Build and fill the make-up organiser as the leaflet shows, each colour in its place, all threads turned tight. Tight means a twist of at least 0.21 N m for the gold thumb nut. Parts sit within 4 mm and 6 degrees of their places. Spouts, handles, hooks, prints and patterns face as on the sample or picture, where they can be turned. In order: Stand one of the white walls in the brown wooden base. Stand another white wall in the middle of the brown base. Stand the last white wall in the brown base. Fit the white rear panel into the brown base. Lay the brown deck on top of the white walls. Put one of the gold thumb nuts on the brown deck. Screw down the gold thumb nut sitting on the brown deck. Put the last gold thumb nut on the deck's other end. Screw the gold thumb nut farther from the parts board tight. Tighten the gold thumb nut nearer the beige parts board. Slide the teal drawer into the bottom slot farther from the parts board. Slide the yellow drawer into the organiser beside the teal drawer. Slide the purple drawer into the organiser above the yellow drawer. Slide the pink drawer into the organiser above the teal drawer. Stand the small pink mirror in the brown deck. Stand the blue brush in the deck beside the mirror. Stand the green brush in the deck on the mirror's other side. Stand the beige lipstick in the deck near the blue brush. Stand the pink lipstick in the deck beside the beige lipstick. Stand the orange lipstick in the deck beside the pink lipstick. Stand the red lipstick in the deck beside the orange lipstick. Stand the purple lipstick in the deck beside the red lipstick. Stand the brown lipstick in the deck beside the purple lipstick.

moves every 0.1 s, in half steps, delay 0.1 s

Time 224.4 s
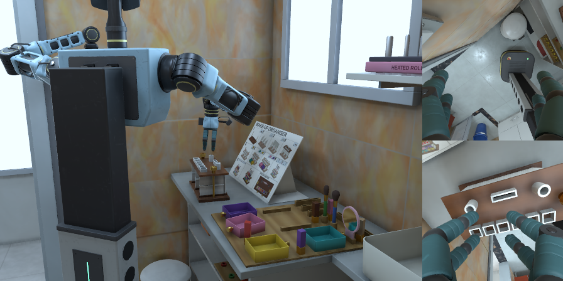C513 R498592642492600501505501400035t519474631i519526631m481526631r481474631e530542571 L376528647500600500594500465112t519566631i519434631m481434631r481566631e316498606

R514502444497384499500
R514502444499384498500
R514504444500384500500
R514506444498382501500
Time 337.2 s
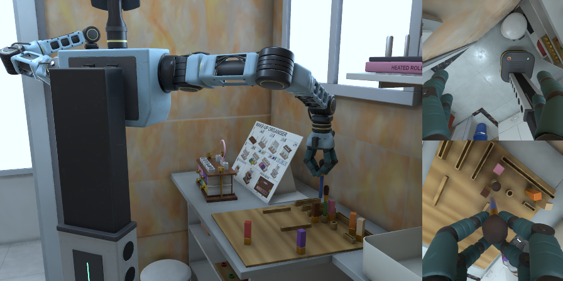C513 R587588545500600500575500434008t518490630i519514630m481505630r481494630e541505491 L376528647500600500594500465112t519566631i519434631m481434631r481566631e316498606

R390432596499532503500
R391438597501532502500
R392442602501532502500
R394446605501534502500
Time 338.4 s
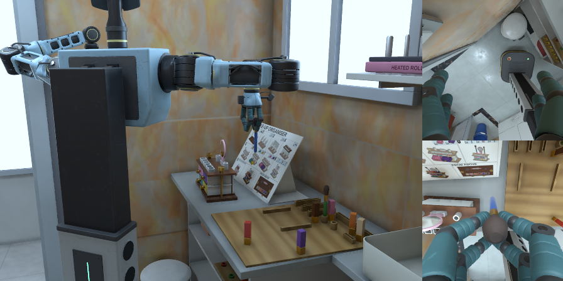C513 R536562601500600498527499404008t518490630i519514630m481505630r481494630e554511525 L376528647500600500594500465112t519566631i519434631m481434631r481566631e316498606

R412468627502534499500
R414470626502532499500
R416472629502532499500
R418478628501532502500
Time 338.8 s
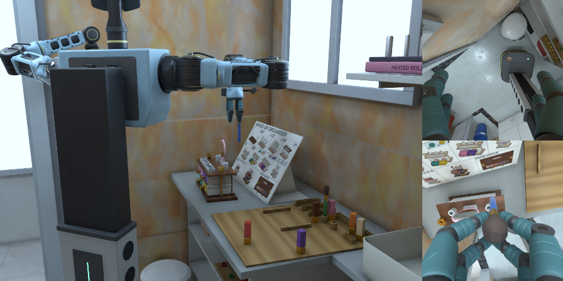C513 R522557623500600498508498400008t518490630i519514630m481505630r481494630e551511551 L376528647500600500594500465112t519566631i519434631m481434631r481566631e316498606

R421494626501532502500
R427512620503530501500
R438542603502528499500
R451568583502528499500
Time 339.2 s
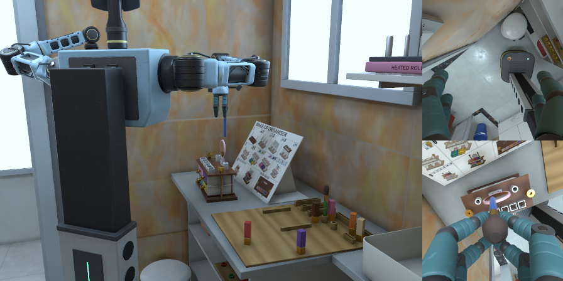C513 R508557645499600497489497401008t518490630i519514630m481505630r481494630e538510574 L376528647500600500594500465112t519566631i519434631m481434631r481566631e316498606

R469590555502526499500
R482596535504524500500
R494584516504518500500
R500562504503512501500
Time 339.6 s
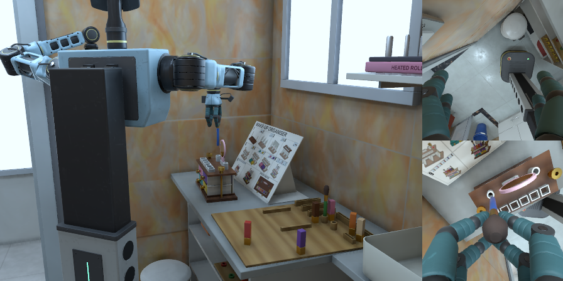C513 R502571656500600497475497403008t518490630i519514630m481505630r481494630e528515584 L376529647500600500594500465112t519566631i519434631m481434631r481566631e316498606

R503536498
hold
R502506496502502499500
hold
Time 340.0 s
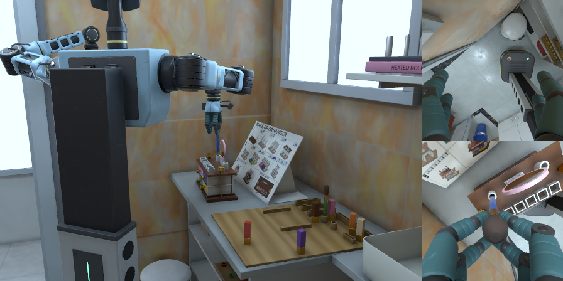C513 R502577656499600497471497404008t518490630i519514630m481505630r481494630e526519584 L376528647500600500594500465112t519566631i519434631m481434631r481566631e316498606

hold
hold
R502500496
R504504495
R507508496
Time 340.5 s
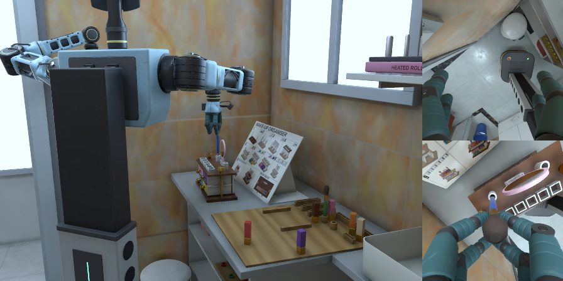C513 R502577656500600498471498404008t518490630i519514630m481505630r481494630e527519584 L376528647500600500594500465112t519566631i519434631m481434631r481566631e316498606

R505512497
R502512496
R501512497
R501512497
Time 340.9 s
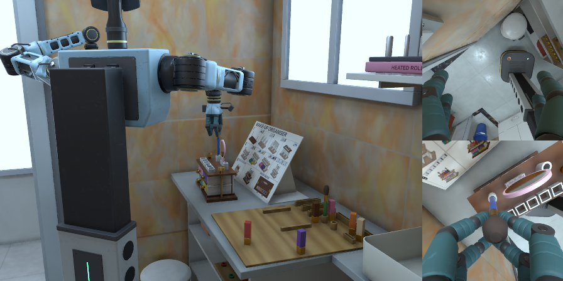C513 R503580656500600498470498404008t518490630i519514630m481505630r481494630e527519584 L376528647500600500594500465112t519566631i519434631m481434631r481566631e316498606

R501512497
R502512496
R502512496
R502512496
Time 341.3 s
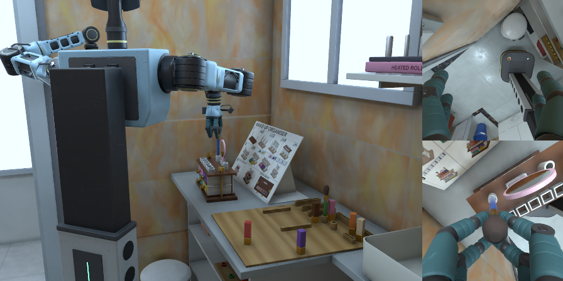C513 R503582656500600498471498404008t518490630i519514630m481505630r481494630e526520584 L376528647500600500594500465112t519566631i519434631m481434631r481566631e316498606

R501512497
R501512497
R501512497
R501512497
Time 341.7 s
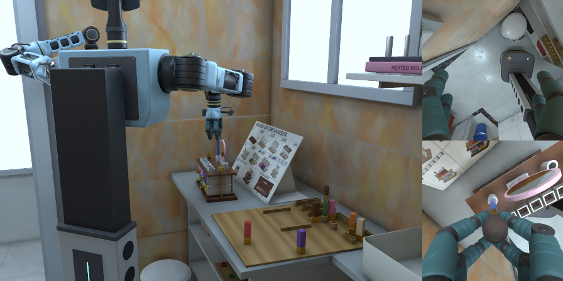C513 R503584656500600498471498404008t518490630i519514630m481505630r481494630e526521584 L376528647500600500594500465112t519566631i519434631m481434631r481566631e316498606

R501510497
R501510494
R501512494
R502510496
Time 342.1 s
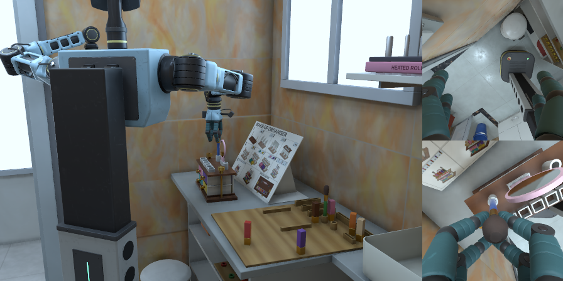C513 R503586656500600498471498404008t518490630i519514630m481505630r481494630e526522584 L376528647500600500594500465112t519566631i519434631m481434631r481566631e316498606

R501506497
R501502497
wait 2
Rt500504499i500493498m500493497r500507497
Rt500501500i500499500m500499500r500501500
Rt500498500i500502500m500502500r500498500
Rt500496500i500504500m500504500r500496500
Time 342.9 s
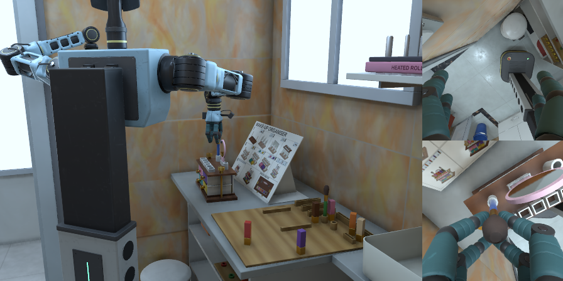C513 R503587656500600498470498404010t518489631i519515631m481506631r481493631e526523584 L376528647500600500594500465112t519566631i519434631m481434631r481566631e316498606

Rt500492500i500508500m500511500r500489500
Rt500488500i500512500m500516500r500486500
Rt500491500i500507500r500488500
Ri500502500
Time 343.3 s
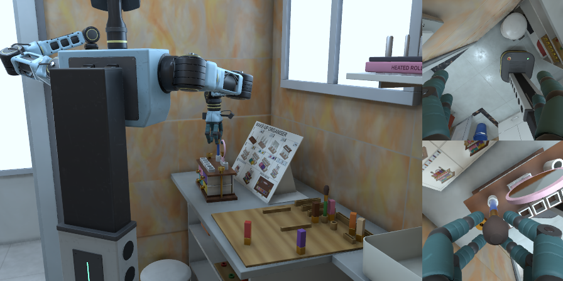C513 R503587656500600498471498404028t518479631i519524631m481517631r481482631e526523584 L376528647500600500594500465112t519566631i519434631m481434631r481566631e316498606

Rr500496500
hold
Ri500499500
hold
